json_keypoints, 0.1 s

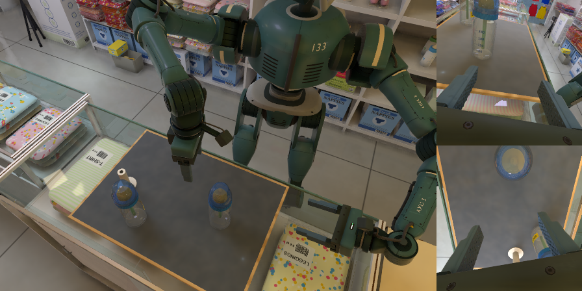R 518 -183 245, 0 1 -100, 100 6 0, 74. L 515 119 118, -23 -94 -25, -97 24 0, 81. Base. Camera 898 -11 817, -61 -17 -77, -27 96 0
{"right": {"points": [517.9, -184.6, 364.5, 471.1, -186.2, 244.4, 564.9, -180.1, 244.6]}, "left": {"points": [542.7, 232.4, 147.9, 465.9, 131.6, 118.2, 563.9, 107.3, 118.7]}, "base": [0.0, 0.0, 0.000]}

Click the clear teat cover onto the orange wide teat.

{"right": {"points": [515.0, -199.2, 363.3, 467.8, -201.2, 243.4, 561.6, -195.1, 243.2]}, "left": {"points": [542.8, 232.6, 147.8, 465.9, 131.8, 118.2, 564.0, 107.5, 118.6]}, "base": [-0.1, 0.2, 0.000]}
